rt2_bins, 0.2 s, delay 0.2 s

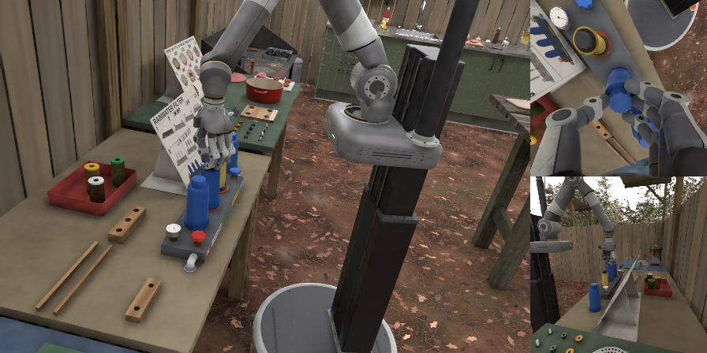R 515 21 208, 0 0 -100, -66 75 0, 35, tips 0 -27 175, 30 18 176, 0 32 178, -30 18 175. Base. Camera 476 1195 813, -10 -87 -48, -99 5 12

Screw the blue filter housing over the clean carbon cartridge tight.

0 127 128 128 127 127 44 220 128 128 128 128 128 128 128 128 128 128 128 128 128 128 128
